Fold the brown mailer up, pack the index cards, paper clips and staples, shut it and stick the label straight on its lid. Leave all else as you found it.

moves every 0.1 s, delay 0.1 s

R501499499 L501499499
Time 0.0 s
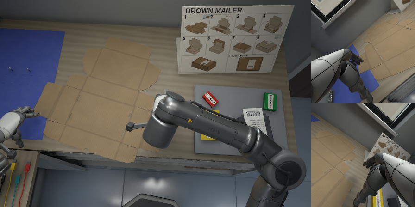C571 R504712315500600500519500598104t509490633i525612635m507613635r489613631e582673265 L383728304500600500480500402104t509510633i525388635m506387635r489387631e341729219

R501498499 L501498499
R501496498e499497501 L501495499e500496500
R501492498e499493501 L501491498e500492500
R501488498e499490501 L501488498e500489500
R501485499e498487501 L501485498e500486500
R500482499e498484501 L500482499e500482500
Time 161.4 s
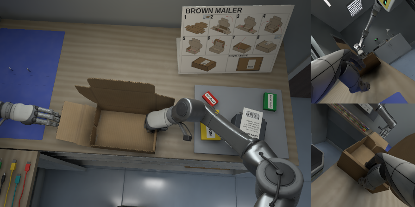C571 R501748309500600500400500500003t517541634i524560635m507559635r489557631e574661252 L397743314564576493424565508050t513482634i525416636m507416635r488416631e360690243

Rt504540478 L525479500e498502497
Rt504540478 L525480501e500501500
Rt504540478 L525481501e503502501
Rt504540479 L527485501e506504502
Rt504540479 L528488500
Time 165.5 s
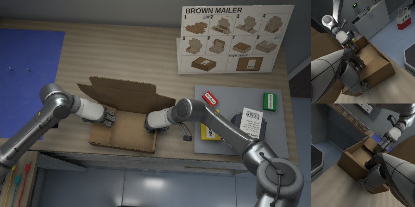C571 R501748309499600500400499500008t516538634i525563636m507561635r489559631e575661252 L445742315504600499401505514051t513482634i525416635m506415636r488416631e371691249

Rt499491500i499510499m500509500r500511500 Lm500503500
Rt498490500i500512499m500511500r500511500
Rt498491500i501512500m499511500r500512501
Rt499491500i501510500m499511500r500512501 Lm500504499
Rt499491500i500509500m499510500r500512501
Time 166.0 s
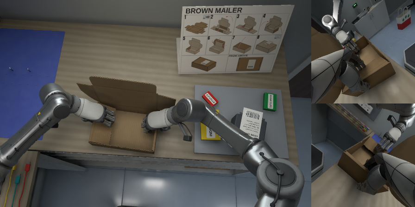C571 R501748309499600500400499500035t515526634i525578635m507575635r489574631e575661252 L445742315504600499401505514050t513482635i525416635m506415636r488416631e371691249

Ri500505500
Ri500502500m500503500
Lt500499499
hold
R500497499
R500495499
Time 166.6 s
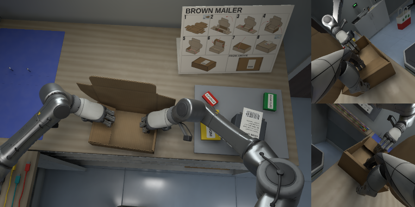C571 R501748309499600500400499500049t513518634i525584635m506583635r489584632e575661252 L445742315504600499401504514050t513482634i525416635m506416635r488416631e371691249

R500493499 L499499499
R500492499 Lt500498500
R500485499
R499475498
R499468499
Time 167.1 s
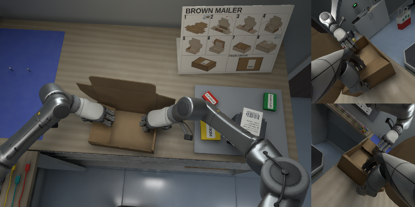C571 R501743309499600500400499500049t513518634i525584635m506583635r489584632e576659252 L445742315504600499401505514050t513482634i525416635m506416635r488416631e370691249

R500468499 Lm501503499
R500477499
R500490499
Lm500502500
hold
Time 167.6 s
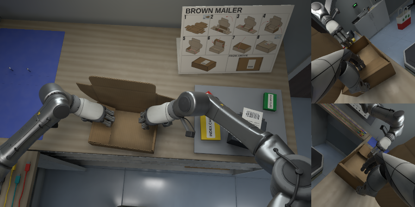C571 R501732309500600500400500500049t513518634i525584635m506583635r489584632e579650253 L445742315504600499401505514050t513482634i525416635m507417635r488416631e370691249

hold
hold
R491497496500502498500 L499504499501500502500t500499500i500502500m499500500r500502500
R483495493500503497500 L499507499501500503500i500505500r500505500
R479494492500503496500 L498508499t500500501
R479494492500504496500 L497508500500500502500i500501500r500505500
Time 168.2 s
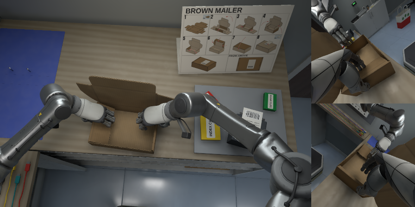C571 R498731308502600500400502503049t513518634i525584635m506583635r489584632e578648255 L445744315502600500401502514049t513482634i525418635m506417635r488418631e371691249

R480494493500504497500 L497508500500500503500t500492499i500502500m500501500r500502500
R481494493500504497500 L498506499501500503500t501492499i500502500
R480494492500503497500 L498505499501500503500t501492499i500504500m500503500r500501500
R479493492501503497500 L497505499t500495499i500504500m500503500
R480494493501504496500 L497504499500500501500t500496499i500504500m500503500
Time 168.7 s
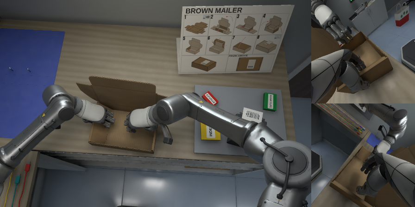C571 R487729304508600499401508510049t513518634i525584635m506583635r489584632e571640260 L443747315498600500401498514041t514476634i525421635m506418635r489422631e372692249

R480494493500504496500 L497504499t500496500i500504500m500503500r500501500
R480494492500503497500 L497502500t499497500
R480494492500503497500 L497501499t500496500i500503500m500502500
R480494493500504496500 L497500499t500496499i500504499m500503500r500501500
R480494492500504496500 L497500499500500499500t500496499i500505499
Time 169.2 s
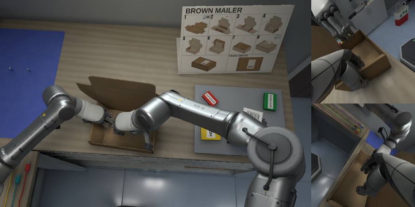C571 R478726301514599499402514516049t513518634i525584635m506583635r489584632e561631266 L442749316497600500401497514033t515472634i525424635m506422635r489424631e372692249

R480494492500504497500 L496500500500500498500t500495499i499505499m500503500r500501500
R480494492500503497500 L497500500500500497500t500494499i499505499r500501500
R480494493500503497500 L498500499t500493498i499506499m500503499r500501500
R480494493500504496500 L498499499t500492498i500507499m500503499r500502500
R481494493500504496500 L499499499t500492498i500507499m500503499
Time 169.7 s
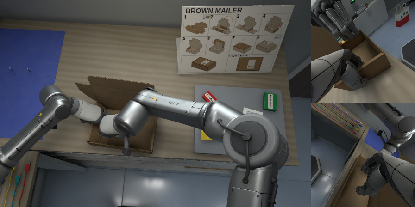C571 R466723298521598497405521523049t513518634i525584635m506583635r489584632e547622270 L440750316501600500401501514026t516468633i524427635m506426635r489425631e371692248

R482494493500503497500 Lt499492498i499508498m500503499r500502500
R489496495501502498500 Lt500490498i499508498m500504499r500502500
Lt500489497i499509498
Lt500487497i499510498m500504499r500502499
Lt500486496i499511497m500505499r500503499
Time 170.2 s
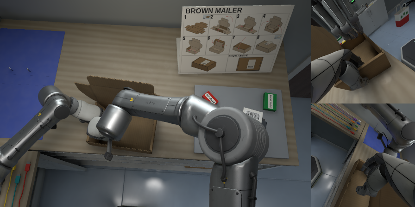C571 R459721295526597496407526528049t513518634i525584635m506583635r489584632e536616272 L440750316501600500401501514023t516467633i525428635m506427634r489428631e370692248

Lt500484496i499511497
Lt500482495i499512497m500505499r500501500
Lt500481494r500501500
Lt500480493i498513496m500506498
L501499498500500499500t500479493i498514496m500507498r500502500
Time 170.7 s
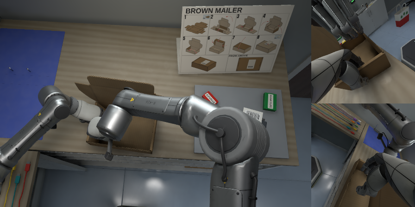C571 R459721295526597496407526528049t513518634i525584635m506583635r489584632e536616272 L440750316501600500401501514021t516466633i525430635m506429635r489429631e370692248

L500499499500500497500t500478493i498515496
L500499499500500496500t500477492i499516495m500507498r500503499
R501499498 L500499499499500495500t501476491m500508497r500503499
L500499499499500495500t501475491i498517494
L500499499499500495500t501475491m499509497
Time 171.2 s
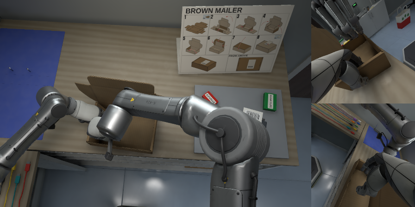C571 R459721295526597496407526528049t513518634i525584635m506583635r489584632e536616272 L440749316506600499401507514020t516465633i525430636m507429635r489430631e370693247

L500498499499500495500t500474490i497518493r500503499
L500498499500500495500t500474490i498520493m500510496r500504499
L499498499500500495500t500475490i498521493m500510496
L499499499499500495500t499476490i498521492m500510496r500503499
L500499498499500496500t499477490m499509497
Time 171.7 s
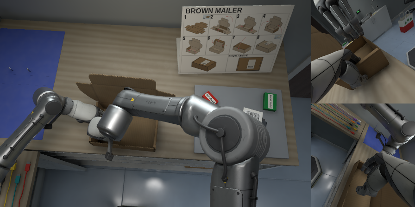C571 R459721295526597496407525528049t513518634i525584635m506583635r489584632e536616272 L440749316516599498402516514008t517458632i525434635m507433634r489433630e369694246

Lt499478490i497519492m500508497r500502500
Lt499477489i497520492m500509497
Lt499475488i497521491r500502500
Lt499474487i497522491m499510496r500503500
R497501499 L501499499500500502500t499472486i496522490r500503499
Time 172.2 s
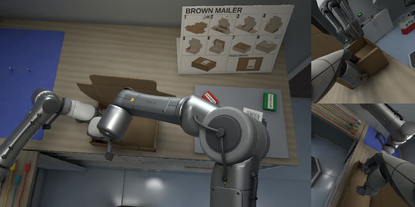C571 R459721295526597496407526528049t513518634i525584635m506583635r489584632e536616272 L440749316519598497403519514004t518456631i525436635m507436634r489435630e369694246

R492504500500499500500 L501499499501500505500t499471486i496523490m499511496r500503499
R488506500 L502499499501500506500t499470484i498524489m500511495r500504499
R487507500500499500500 L502499499501500507500t499469484i501526488m500510496r500502500
R487507500500499501500 L503499498501500508500t499468483i497525488r500502500
R487507500500498501500 L502499498501500507500t499467482i496522489r500505499
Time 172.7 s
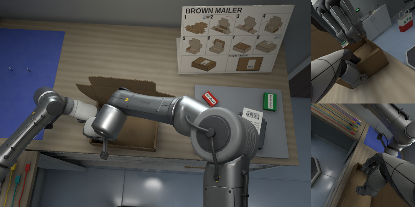C571 R454724296526597496407526527049t513518634i525584635m506583635r489584632e532619273 L440750316511599498402511514003t518457632i525438635m507437634r489436630e370693247

R487507500 L502500499500500506500t499467482
R487507500501499500500 L502500499500500505500t499467482
R490505500 L501500498500500504500t498466482i495521490r500505498
Lt498466482i494520491
R499499499 L501500499t498466482i497522490
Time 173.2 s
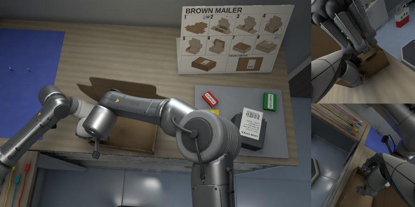C571 R448728297526597497406526525049t513518634i525584635m506583635r489584632e526624273 L440750316501600499401501514003t517458632i527439634m506438634r489438630e370692249

R501499499 Lt498466482i502524489
Lt497466482
Lt497466482i497523489
R501499498 Lt497466482m500508496
Lt497466482i497522489
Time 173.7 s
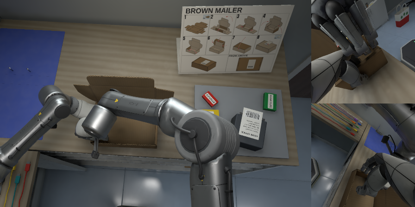C571 R447728297525597497406525525049t513518634i525584635m506583635r489584632e526624273 L440750316500600499401500514003t517458632i524438635m506439634r489440629e371692249

R502499498 Lt497466482i495521490
Lt496466482
Lt496466482i500523489
Lt496466482i502524488
R501500499500499500500 Lt495467482i500523488
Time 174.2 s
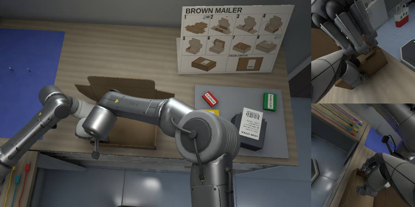C571 R447728297525597497406525525049t513518634i525584635m506583635r489584632e526624273 L440750316500600499401500514003t517458632i519438634m506439634r489439630e371692249

R501503499500498500500 Lt495466482i497521490
R501506499500498500500 Lt495466482i496520491
R502509499 Lt495466482i497521490
R502510499 Lt494466482
R503510498 Lt494465482i492516493m499508497r500504498
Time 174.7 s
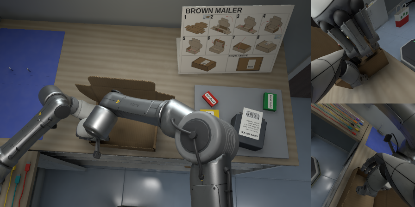C571 R447731297526597498406526522049t513518634i525584635m506583635r489584632e526627273 L440750316500600499401500514003t517459632i530440634m507439634r489439630e371692249

R503509498 Lt495464481i491511495
R503509499 L501502499t495464482i492513494
R503510499 L501503499t494466482i495518491
R503512499m500504501 L501503499t494466482
R504513499m500506502 L501504499t494466482
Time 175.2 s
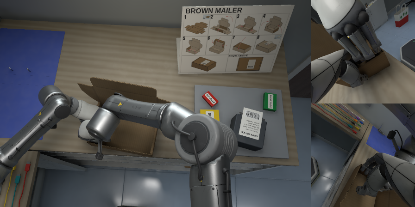C571 R448735297524597498406524523047t513518634i525583635m506579634r489584632e526630273 L440750316500600499401500514004t517458632i526439635m506438634r488437630e371692249

R505513499i500501501m501508503 Lt494466482
R506513499i500502501m501509504 L501503499t494466482
Rm501510504 L501502499t494466483r501506497
R506512498i500503500m500511504 L501501499t494466483
Rm500512504 Lt494466483
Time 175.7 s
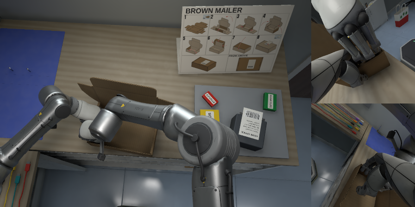C571 R448735297522598500405521523046t513518634i525582636m507579634r489584632e528632273 L440750316500600499401500514004t517458632i527439634m506438634r489437630e371692249

Lt494466482
Ri501502500m499512504 Lt494466482
Rm499512504 Lt494466482
Rm499513504 Lt494467483
R504511498 Lt494467483
R502505499i500499500m499513503 Lt494466482
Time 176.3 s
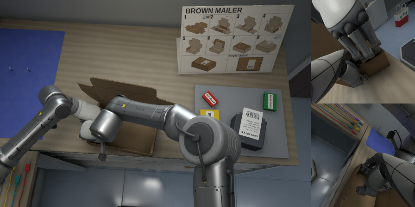C571 R448735297521598500405521523049t513518634i525585635m507581635r489584632e528631273 L440750316500600499401500514004t517458632i527439634m506438635r489437630e371692249

R499497499 Lt494466482
R495490500m499512502 Lt494466483
R494485500i499499500m500509500 Lt494466483
R497492499 Lt494466483
R501503498m500501499 Lt494467483i494519491
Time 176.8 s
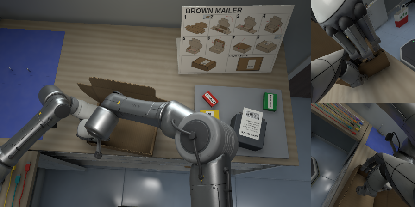C571 R447732297525597498406524522053t513518634i525584635m506591638r489584632e526628273 L440750316500600499401500514004t517458632i527439635m506438635r490437630e371692249

R503509498m500492498 Lt494467483
R504511498m500493499 Lt494467483i496520491
R504513498m501494499 L501503499t494467483i500522490
R503512499 L501504499t494467483
R503512499 Lt494467483i499521490
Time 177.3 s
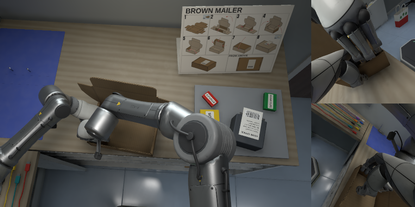C571 R447734297525597498406524523047t513518634i524582635m506581634r489584632e525630273 L440750316500600499401500514004t517458632i522439634m506438635r490437630e371692249

R504513499i501503500m500505502 L501505499t494467483
R505513498i501505500m500507503 Lt494466483i498520491
R505513498m500509504r499501500 Lt494466483i495518492
R505513498i501507501m500510505 L501504499t494466482i497519491
R505513499i501507501m500511505 L501503500t494466483i501521490
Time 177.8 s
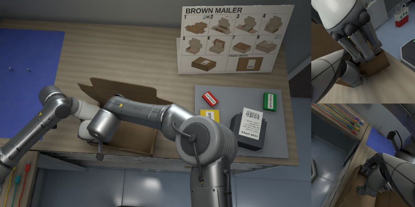C571 R447735297522597499405522523044t513518634i524580635m506577633r489584632e527631273 L440750316500600499401500514004t517458632i520439634m506438635r490437630e371692249

Ri501508501m500512505 Lt494466482
Rm500513504 L501503499t494466483i498519491
Ri501508500m500515504 Lt494466482
Rm500515504 Lt494466482
R503511498m500516504 Lt494466482
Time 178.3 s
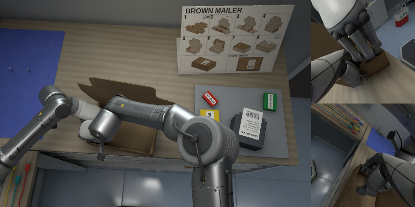C571 R447735297522598499405521523046t513518634i525583635m507579635r488584632e527632273 L440750316500600499401500514004t517458632i524440634m506438635r490437630e371692249

R501505499m500516503 Lt494466482
R498497499m500516503 Lt494466482
R496490499i500503501 Lt494466482i497518492
R494485499i499497500m500511501 Lt495465482i497517492
R497492499i499495500m500507500 Lt495465482
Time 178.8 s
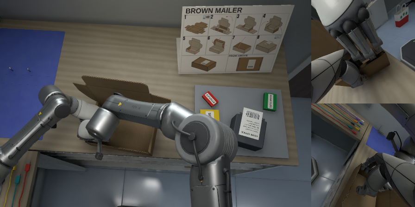C571 R447734297524597498405523523054t513518634i526589635m506587638r488584632e526629273 L439750316500600499401500514004t517459632i524440634m506439634r490438629e371692249

R501503499m500502499 Lt494466482i499519491r499506497
R504510499i500498500m500493498 Lt494466483i499520491
R505513499i500499500m500492499 Lt494466483i497518492
R506515498m500491500 L500504498t494466482i493514494r500506497
R507517498m500491500 L500506498t494466482i494515493
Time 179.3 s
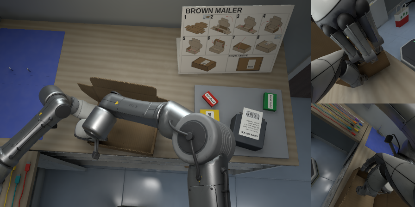C571 R445732297524597498405523523053t513518634i525584635m507591635r488584632e525629273 L440750316500600499401500514003t517458632i528440634m506438634r489437629e371692249

R509520498m500491501 Lt494467483i496518492m500509495
R510521498 L501506499t494467483i497519491
R511521498 Lt494467483
R512521498i501504502 L500506499t494467483i496517492
Ri501505503m500501500 L500505499t494467483
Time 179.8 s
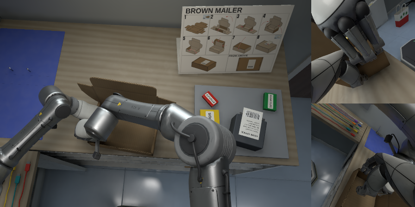C571 R444733297521598498405520523046t513518634i524581633m507580635r488584632e526632273 L440750316500600499401500514003t517458632i526439634m507438634r489437629e372692249

Ri501505503m500502500 Lt494467483m499509496
Ri501506503m500503500 Lt494467483i497518492
R512521497i500506504m500503501 Lt494467483
Ri500507504m500503501 Lt494467483
Lt494467483i495516493
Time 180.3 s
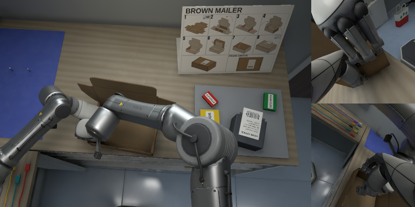C571 R445733297520598498405520523047t513518634i525582634m507582635r488584632e527632273 L440750316500600499401500514003t517458632i527439634m506438634r489437629e372692249

R511521498i500507503 Lt494467483
R511516498i500508502 Lt494467483
R511509498 L501504499t494467483i496518492
R509503498 L501503499500499500500t494467483
R507498498i500504501 L501502499500498500500t494467483
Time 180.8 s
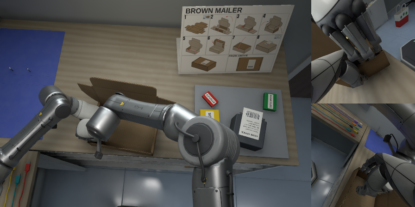C571 R446732297521598497405521523051t513518634i525586636m507584636r488584632e528631273 L440750316500600499401500514004t517458632i526439634m506438634r489437629e372692249

R504492498i500501500m500500499 L501502498500498500500t494467483i495517492
R502487499i500497500 L501501498500498500500t494467483
R501489498i500495499 Lt494467483
Ri500495498 L501501498501498500500t494467483
Lt494467483
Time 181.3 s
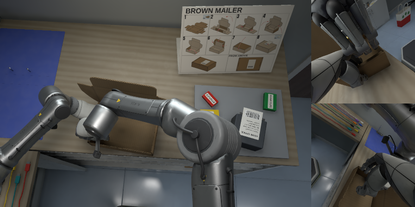C571 R447728297525597498406525522051t513518634i525587637m507584635r488584632e527625273 L440750316500600499401500512004t517458632i527440634m506438634r489437629e371692248

R501500499 Lt494467483
Lt494467483
Lt494467483
Lt494467483
Lt494467483
R501500499 Lt494467483
Lt494467483
Lt494467483
Lt494467483i494518492
Lt494467483
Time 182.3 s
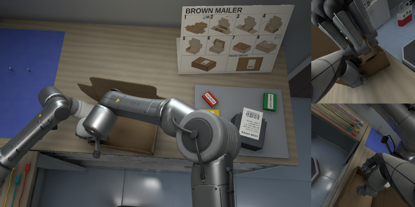C571 R447728297526597498406525522050t513518634i525584635m507584635r488584632e527625273 L440750316500600499401500511004t517458632i527440634m506438634r489437629e370693248

Lt494467483
R501499499t499496500i500504500m500504500r500504500 Lt496483493i499510496m500505498r500503499
R501496499t499492500i500507500m500507500r500508500 Lt500501500i501502499m500499500r500498501
R513495499500499501500t498490500i500510500m500510500r500510500 L501499499500500500500i502500500
R535498500500498503500t498489500i500511500m500511500r500511500 L501497499t500501500m500499500r500497500
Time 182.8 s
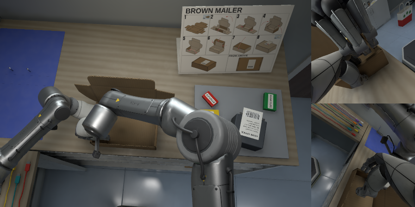C571 R448727297525597498406525522060t512513634i525589635m507589635r488590632e527624273 L440750316500600499401500511006t517460632i524437635m506437634r489437629e370693248

R552500501500498504500t498489499i500511500m500511500r500511500 L501495499i501500500m500499500
R557500501500497504500t498489499i500511500m500511500r500511500 L502492499t500501500m500498500r500498500
R556500500499497503500t498490500i500510500m500510500r500510500 L501485499t499504500i501495499m500495500r500495501
R554500500499497503500 L500473499t498510501i500490500m500491501r500490502
R554500500500497503500 L500465499t498513501i500486500m500489501r500486502
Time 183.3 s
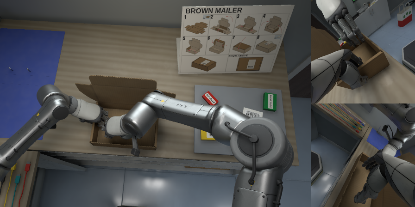C571 R474727298519598499403519517095t510495634i525607635m507607635r488607632e553626269 L440745316500600499401500511014t516463632i526434635m506433634r489432630e369692248

R555501500500498503500 L500463498t498513501i499488500m500489500r500487501
R555501501499498503500 L497464499499499500500i499493500m500493500
R555501501499497503500 L491466501498498500500r500497500
R555501502500497503500 L486473501495495498500r500501500
R554501502500498504500 L483483501490491497500r500502500
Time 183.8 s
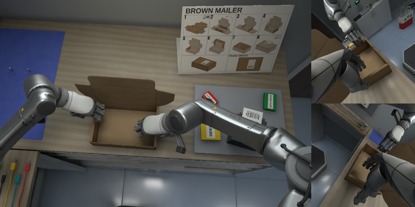C571 R504728299513599500402513512098t509494634i525609635m507608635r488609632e580634255 L438726316501600498400501508041t514478634i525420635m506421635r489418631e364685251

R553500505499498504500 L481491501487488497500
R553500508499497503500 L481494502487487497500
R552500511500497503500 L481496501487487496500
R551501515500497503500 L482496501487487496500
R551500517500498503500 L482496500487487497500
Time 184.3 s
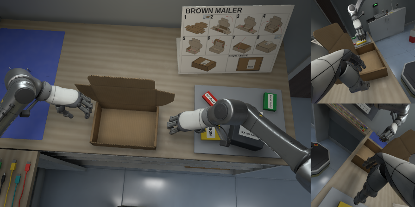C571 R532728303506600500400505507098t509494634i525609635m507608635r488609632e596640240 L428722316510597476401506485042t514478634i525420635m506420635r489419631e360683250

R550500519500498503500 L481497500487487497500
R545505518500498502500 L480497501487487497500
R536515515500498502500 L481497501487487496500
R524526510 L482496502488487496500
R510534504 L484496502488487496500
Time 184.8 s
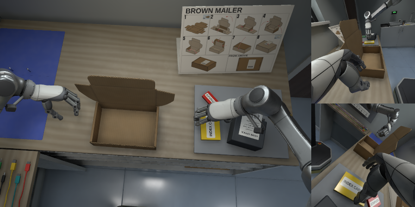C571 R556732313499600500400499503098t509494634i525609635m507608635r488609632e596648238 L419720317524587458409506460042t514478634i525420635m506420635r489419631e356682247

R501529500 L485496503488487494500
R498514498 L487497505489487493500
L489496507489487493500
L491495508490487492500
R499499499 L494495509491487491500
